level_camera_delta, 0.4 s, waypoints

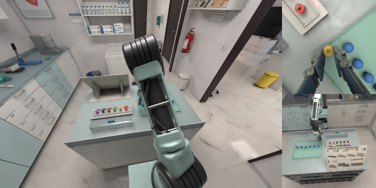R -6 602 545, -13 99 3, 25 0 97, 21. Base. Camera 1571, 0 68 73, 100 0 0

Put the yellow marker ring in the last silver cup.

R340487480500454504494 B500500500
